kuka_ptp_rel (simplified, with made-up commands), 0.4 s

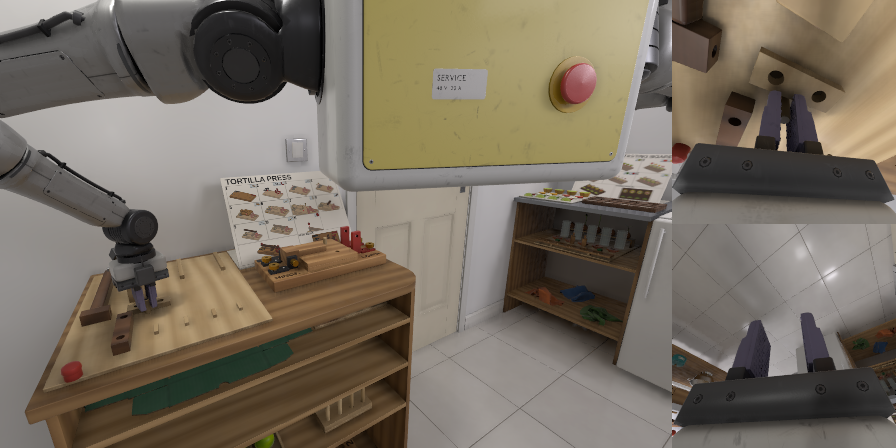R joints 78 79 -81 125 -94 88 140, 390 -381 277, 1 0 -100, 100 -6 1, 35. L joints 40 84 -84 104 71 -50 -116, 316 520 36, 0 0 -100, 59 -80 0, 11. Torso joints 471. Base. Camera -349 197 367, 95 -15 -26, -16 -99 -2

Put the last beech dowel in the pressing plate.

L: PTP_REL {A1 0.99, A2 2.38, A3 1.32, A4 4.11, A5 0.24, A6 -2.56, A7 1.24}
L: GRIP(0.4)
